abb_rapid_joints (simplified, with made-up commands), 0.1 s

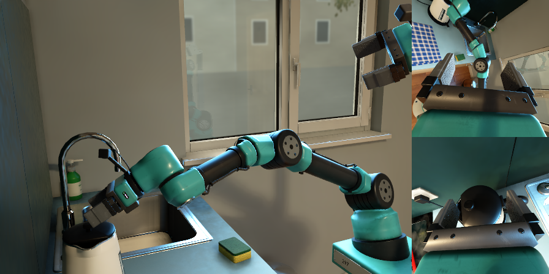R joints -16 61 46 -69 33 -116, 971 -99 260, 86 -11 -49, -16 -98 -7, 94. L joints -41 -15 103 -7 38 -150, 408 140 578, 66 -65 -38, -37 -72 59, 94. Camera 1017 769 606, -35 -91 -21, -93 36 -3
T_ROB_R: MoveAbsJ [-16.4,61.3,45.5,-69.2,32.6,-115.8], v10, fine, tool0;
T_ROB_R: g_MoveTo 94.0;
T_ROB_L: MoveAbsJ [-41.0,-14.8,102.7,-6.7,37.6,-149.9], v10, fine, tool0;
T_ROB_L: g_MoveTo 94.0;

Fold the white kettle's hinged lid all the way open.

T_ROB_R: MoveAbsJ [-15.8,63.9,42.1,-68.0,32.3,-117.4], v150, fine, tool0;
